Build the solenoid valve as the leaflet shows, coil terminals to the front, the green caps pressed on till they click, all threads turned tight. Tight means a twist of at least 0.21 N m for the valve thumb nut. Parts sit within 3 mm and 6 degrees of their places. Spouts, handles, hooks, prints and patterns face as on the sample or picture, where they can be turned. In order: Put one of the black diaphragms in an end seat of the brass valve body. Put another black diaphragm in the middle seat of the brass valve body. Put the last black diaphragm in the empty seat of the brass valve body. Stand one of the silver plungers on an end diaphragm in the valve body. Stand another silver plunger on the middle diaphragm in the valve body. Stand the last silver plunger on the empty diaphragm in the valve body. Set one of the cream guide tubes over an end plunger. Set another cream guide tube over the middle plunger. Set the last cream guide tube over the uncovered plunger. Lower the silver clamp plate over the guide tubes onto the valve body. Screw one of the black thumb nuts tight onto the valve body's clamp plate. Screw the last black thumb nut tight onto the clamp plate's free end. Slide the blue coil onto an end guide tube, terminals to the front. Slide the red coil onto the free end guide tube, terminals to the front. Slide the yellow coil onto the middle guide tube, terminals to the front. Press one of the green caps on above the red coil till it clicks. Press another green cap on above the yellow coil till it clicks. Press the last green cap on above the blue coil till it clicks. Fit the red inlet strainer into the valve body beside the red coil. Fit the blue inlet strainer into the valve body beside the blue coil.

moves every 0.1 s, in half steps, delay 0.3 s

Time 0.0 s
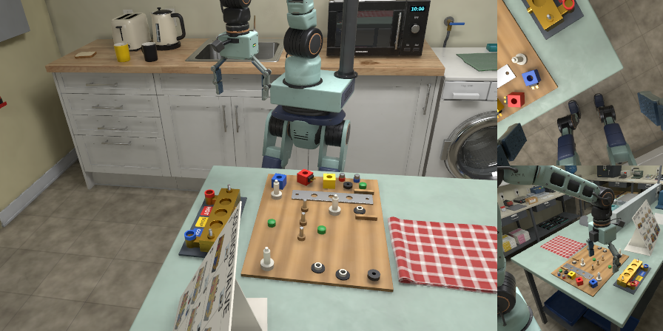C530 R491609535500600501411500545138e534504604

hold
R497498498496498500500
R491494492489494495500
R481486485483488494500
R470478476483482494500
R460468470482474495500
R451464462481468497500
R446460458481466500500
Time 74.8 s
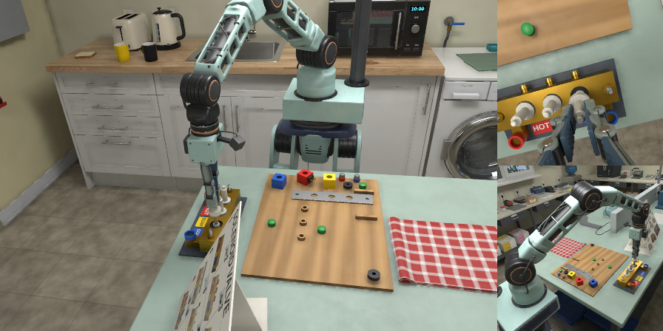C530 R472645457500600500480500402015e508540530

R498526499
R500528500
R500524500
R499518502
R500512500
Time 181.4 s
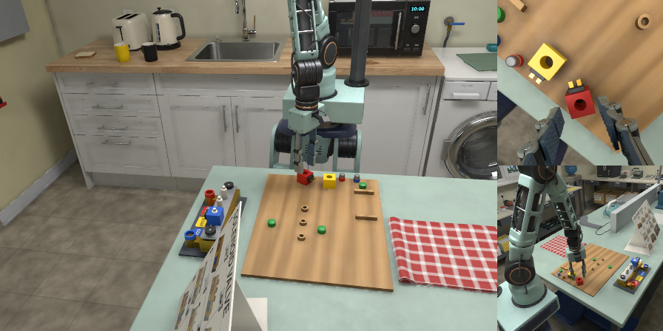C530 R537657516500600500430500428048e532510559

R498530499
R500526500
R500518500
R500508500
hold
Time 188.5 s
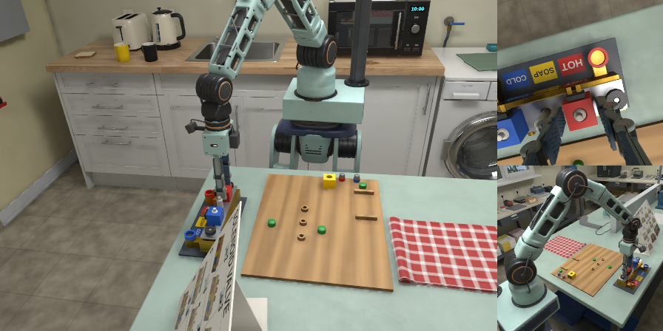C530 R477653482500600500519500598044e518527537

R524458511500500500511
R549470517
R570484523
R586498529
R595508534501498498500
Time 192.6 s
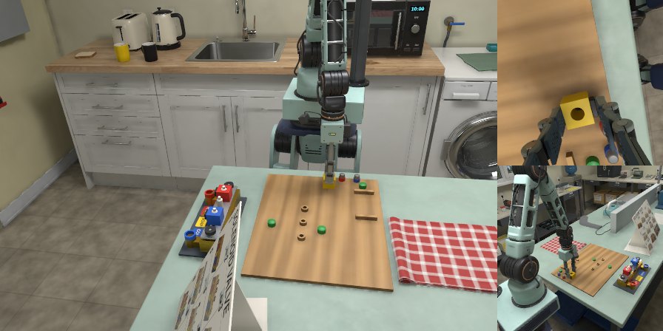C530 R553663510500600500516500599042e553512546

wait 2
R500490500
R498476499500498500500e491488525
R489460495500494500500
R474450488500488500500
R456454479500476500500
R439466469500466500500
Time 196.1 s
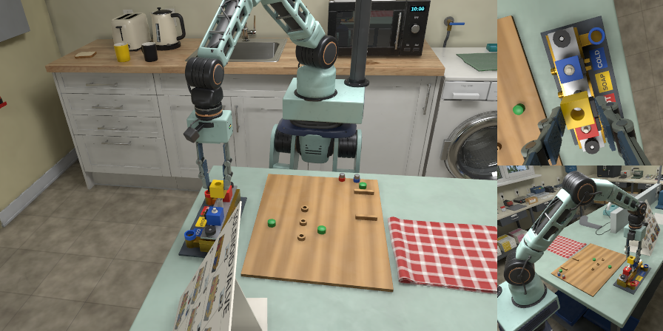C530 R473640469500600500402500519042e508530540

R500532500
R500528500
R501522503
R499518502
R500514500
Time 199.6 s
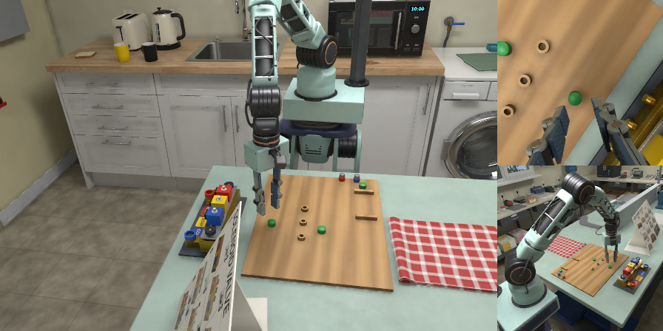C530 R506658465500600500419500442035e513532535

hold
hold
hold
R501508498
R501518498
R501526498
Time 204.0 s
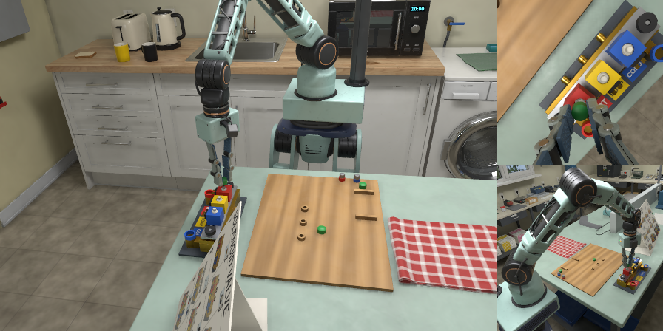C530 R477645481500600500428500431021e503527552

R500516500
R500518500
R500522500
R500528500
R500534500
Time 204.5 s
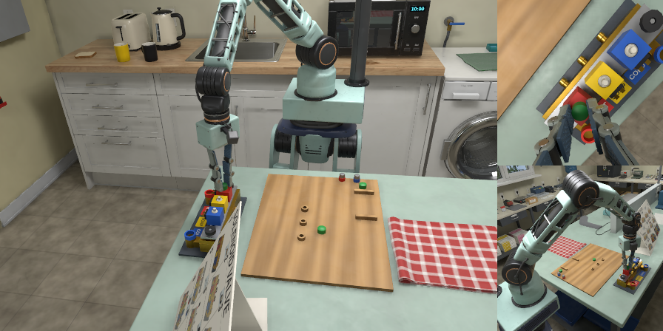C530 R477648481500600500428500431021e502529550

hold
hold
hold
R500520500
R500512500
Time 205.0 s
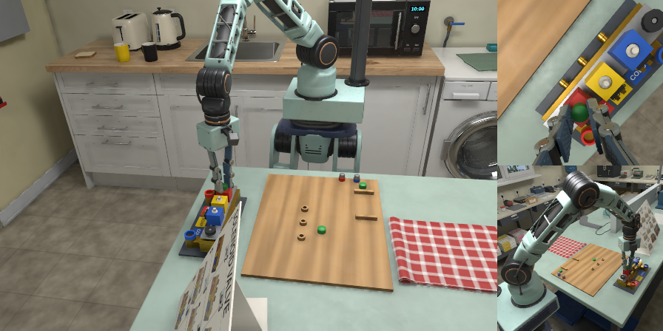C530 R477649481500600500428500431021e501530549

R500504500
R499498502
hold
R500498500
hold
hold
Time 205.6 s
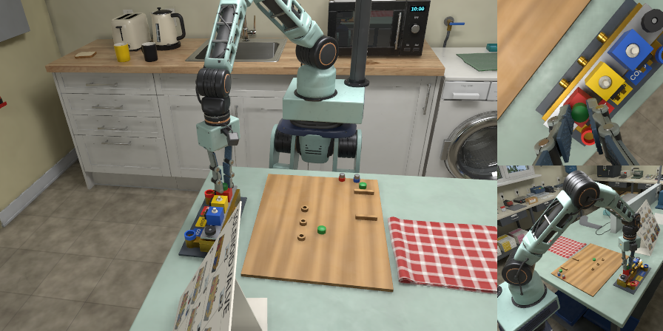C530 R477649481500600500428500431021e502529550

R500498500500500500510
R500498500500500500509
hold
hold
R500494500
R500484500
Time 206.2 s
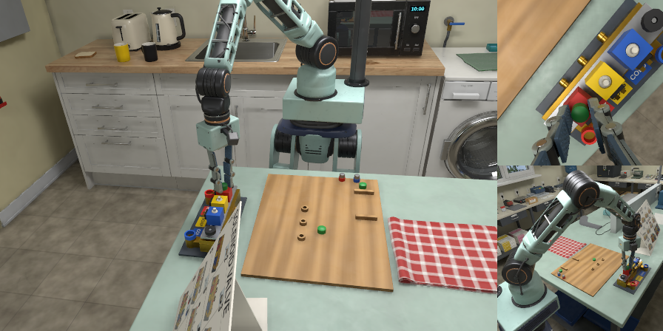C530 R477649481500600500428500431030e502529550

R503472499
R509460496500498500500
R523460491500494500504
R544472483500488500500
R564494474500482500500
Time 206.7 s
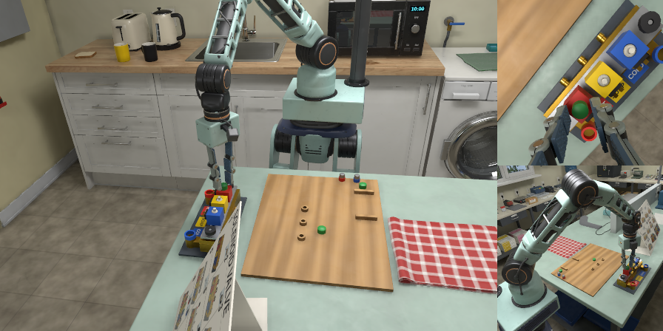C530 R477646481500600500428500431030e503528551

R581512466500478500500
R589524464500476500500
R595528463501474498500
R592530464501474498500
R593530462500474500500
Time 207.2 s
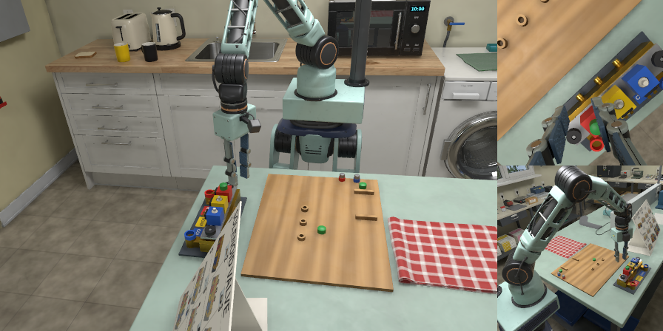C530 R490641476500600500437500422034e508524549

R593528462500474500500
R593526462498474499500e519522460
R590526462498474499500e519524460
R586530465500476500500e521526456
R580534468500478500500
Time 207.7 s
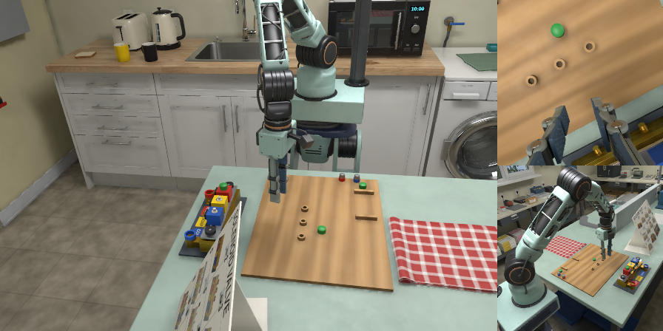C530 R515649466500600501458501409034e514528538

R561538475498484499500
R538536484498488499500
R517528492
R505518496
R502508501
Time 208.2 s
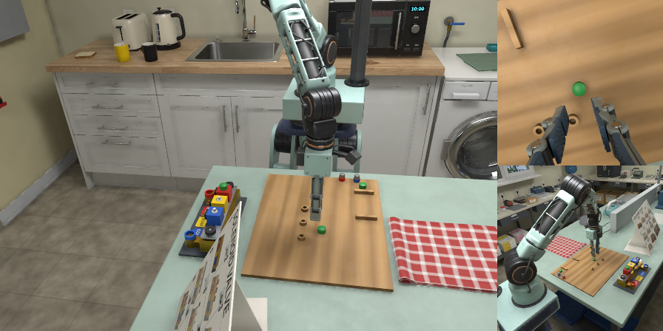C530 R536656457500600501477501403034e520536526

hold
hold
hold
R498508499
R500516500
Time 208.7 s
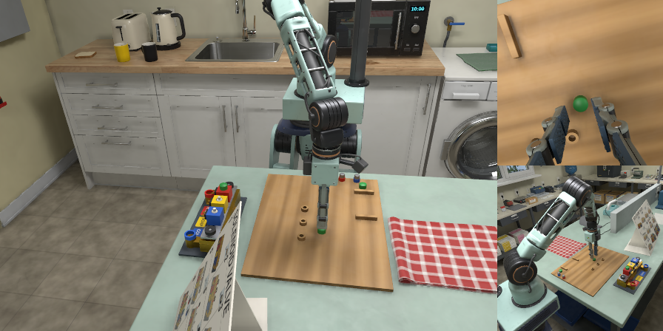C530 R540662456500600500480500402034e521538524

R501526498
R500528500
R498524499
R500516500
R500510500
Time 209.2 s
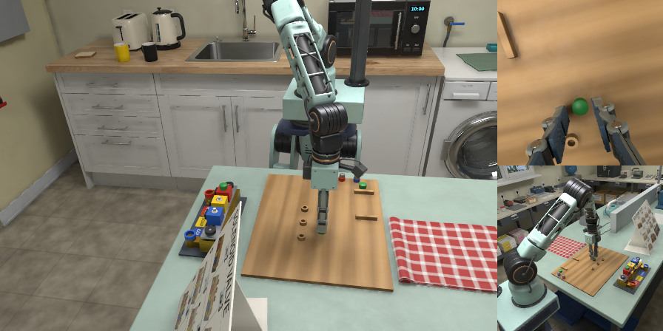C530 R540666456500600500480500402034e520540522

hold
R500500500
R500498500500500500466
hold
R500500500
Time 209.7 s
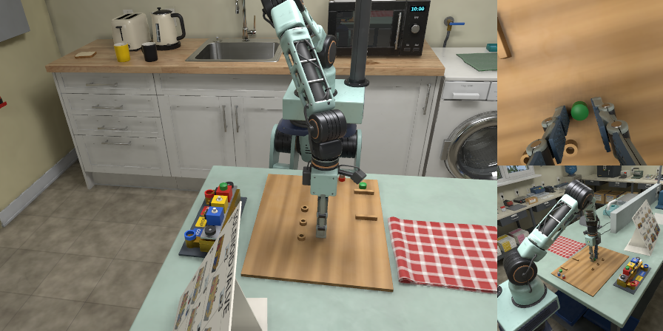C530 R540669456500600500480500402034e520542521

hold
hold
hold
hold
hold
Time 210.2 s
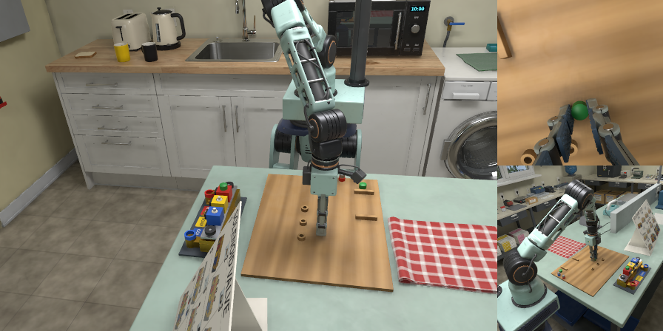C530 R540669456500600500480500402021e520542521

R500490500
R494478501
R475464506
R453456510
R429456514
R413458518
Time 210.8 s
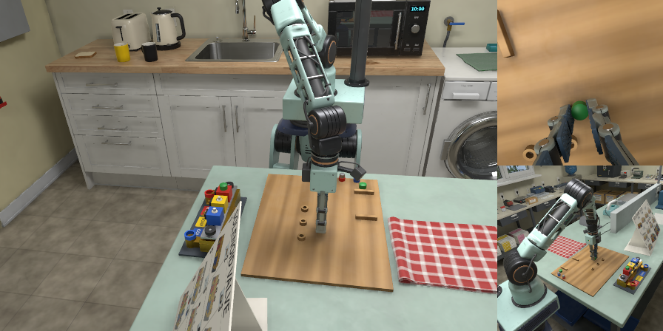C530 R539666456500600500480500402021e520540522

R406462521
R404462520
R404464520
R402464520
R404464520e465498537
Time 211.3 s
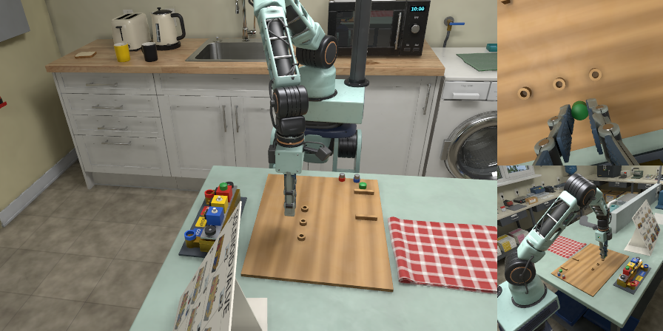C530 R520655460500600500480500402021e512534532

R404464520
R406466521
R407470519
R421484516
R438498512
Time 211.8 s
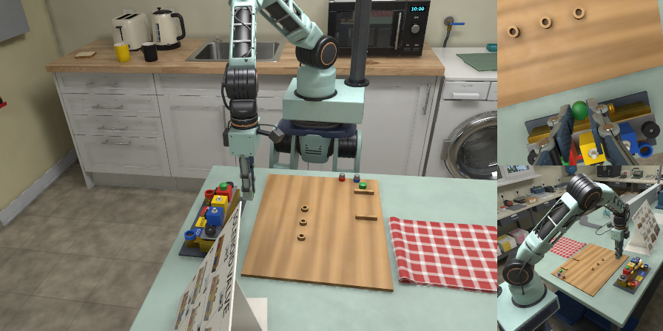C530 R491644466501600500480500402021e503533543

R461510509
R481518504
R493514500
hold
hold
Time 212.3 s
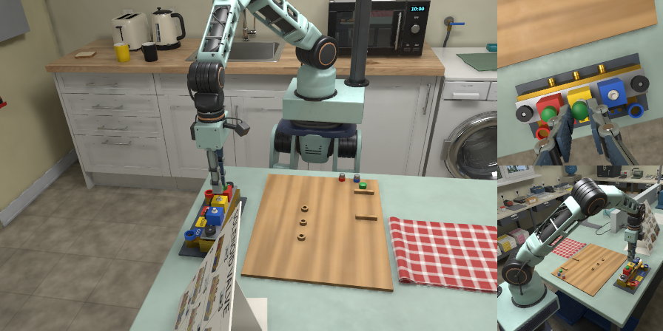C530 R474642469501600500480500402021e497535547

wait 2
R501506498
R501514498
R500516500
R500516500
R500516500
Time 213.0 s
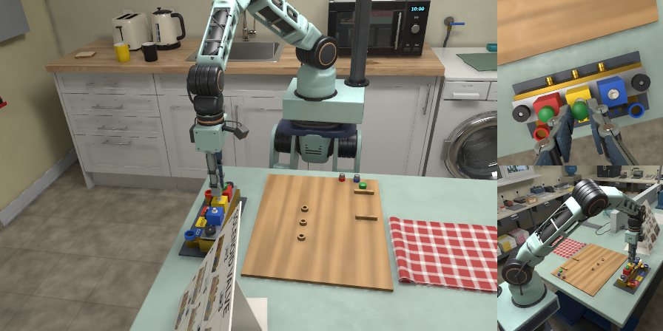C530 R474644469500600500480500402021e496536546

R500516500
R500518500
R500520500
R500528500
R500534500
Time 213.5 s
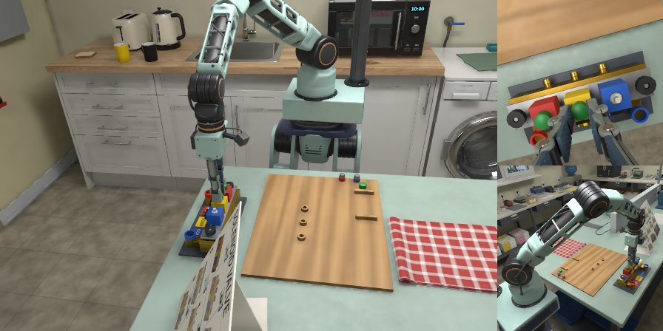C530 R474648469500600500480500402021e496538545

hold
R500530500
hold
hold
R500518500
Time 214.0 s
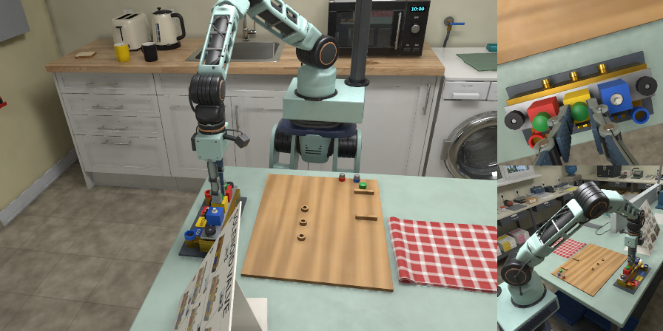C530 R474649469500600500480500402021e495539544

R500512500
R500504500
R500498500
R500496500
hold
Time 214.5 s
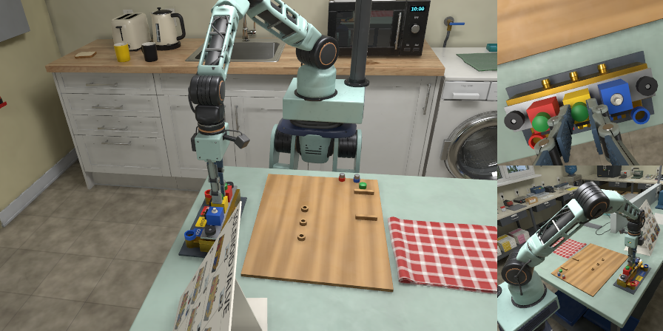C530 R474650469500600500480500402021e495539545

hold
R500498500500500500510
R500498500500500500509
hold
hold
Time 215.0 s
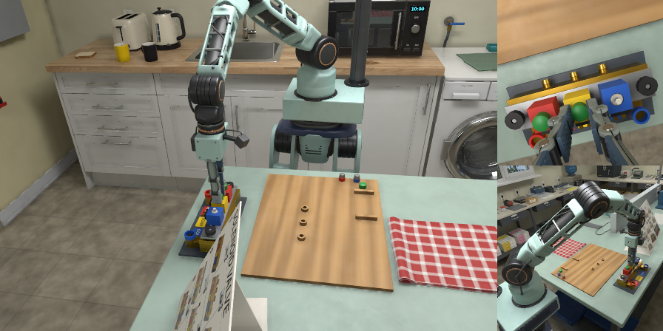C530 R474649469500600500480500402021e496539545

R500494500
R500484500
R505470503
R513458506500504500500
R531462510500512500504
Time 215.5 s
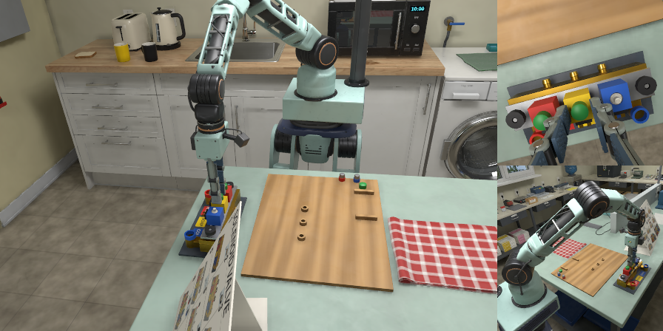C530 R474648469500600500480500402030e496538545

R551476516500520500500
R577496525500528500500e535462515
R594510531500536500500
R611518537501540498500
R619520540501544498500
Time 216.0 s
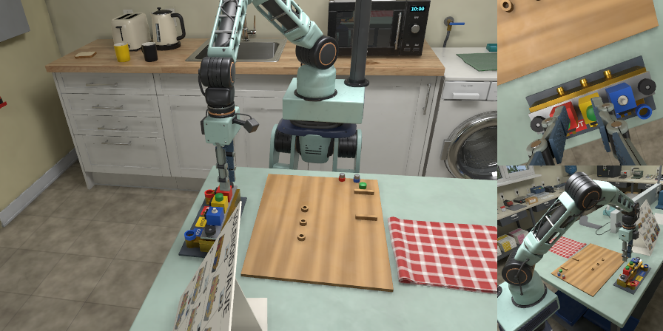C530 R482640472500600500470500405034e501531548

R619520540501546498500
R621520541501546498500
R622520539501546498500
R622520539501546498500
R619520540501546498500
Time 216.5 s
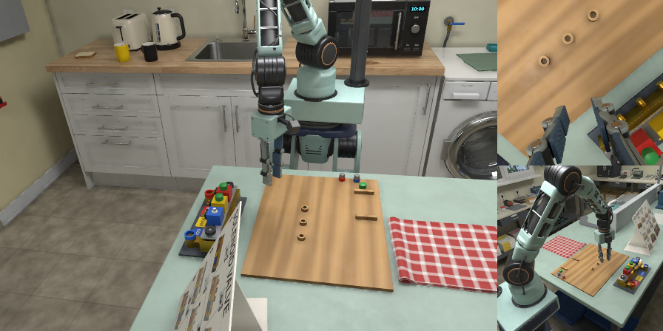C530 R513645482500600500435500424034e516519551

R624520541501546498500
R622520539498546499500
R620520538498546499500
R616520538501544498500
R606520534501540498500
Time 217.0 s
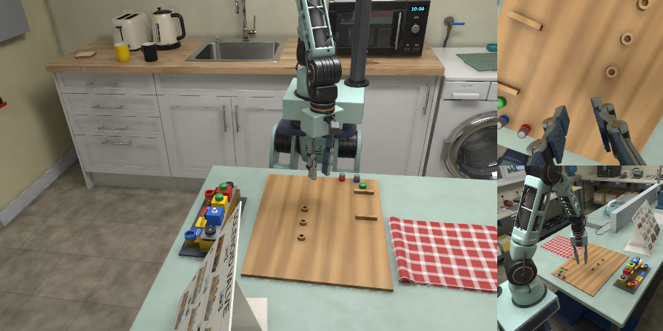C530 R546650493499600500409500458034e534513550

R588524530499534497500
R569530522499526497500
R545532515501518498500
R522528507501508498500
R506520502
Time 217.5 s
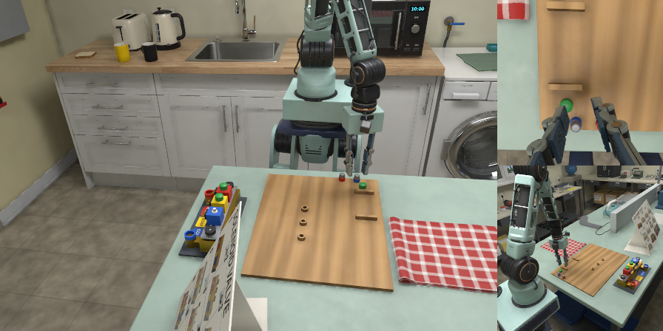C530 R572655502499600500400499490034e550512547

hold
hold
hold
hold
hold
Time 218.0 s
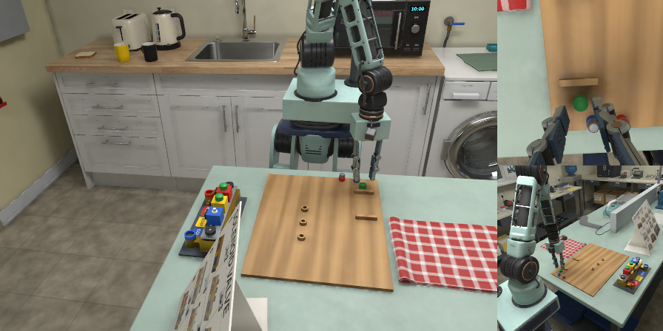C530 R578662504500600500400500498034e555515542

hold
R501500498
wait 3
R500508500
R498516499
R498524499
R498528499
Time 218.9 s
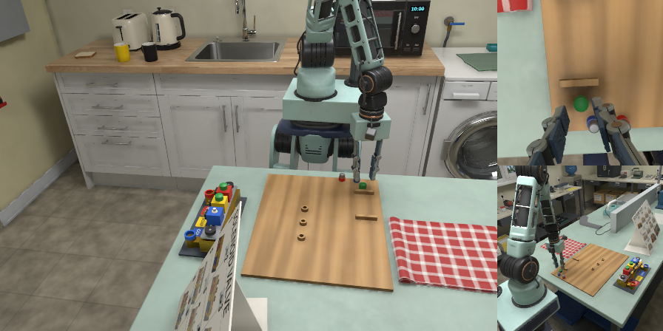C530 R578661504500600500400500498034e555515542

R500524500
R500518500
hold
hold
hold
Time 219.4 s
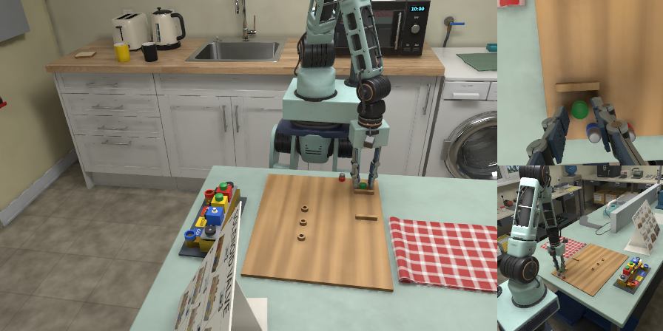C530 R578667504500600500400500498034e556518537

R502500501500500500466
hold
hold
hold
hold
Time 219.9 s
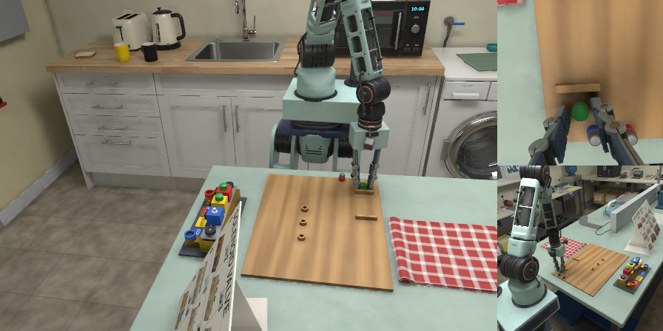C530 R578668504500600500400500498026e557519536

hold
hold
hold
R500490500
R497476498
R483460494500498500500
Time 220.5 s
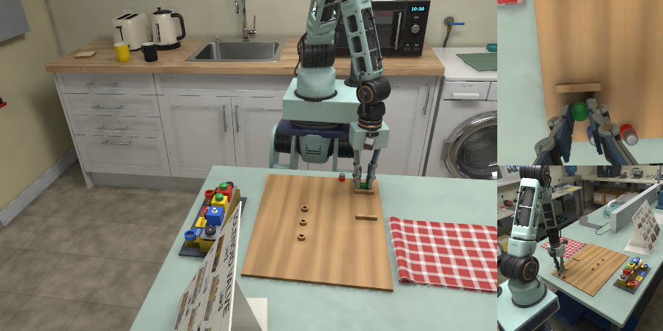C530 R578668504500600500400500498021e557519536

R465450485500494500500
R436454474500488500500
R412464463502482501500e436492519
R396472455502478501500
R387476450500478500500
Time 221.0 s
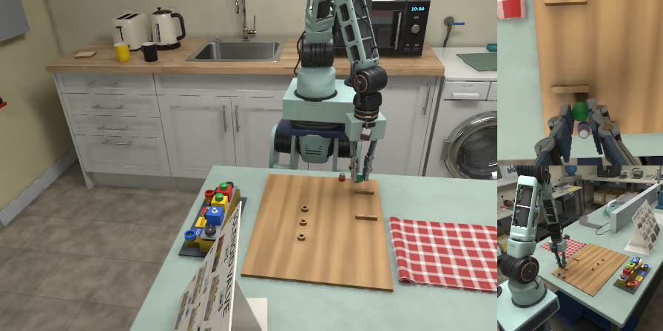C530 R573659502500600500400500495021e552515542

R387478450500478500500
R386478451499476502500
R385478450499476502500
R387476450499476502500
R389478451501478503500
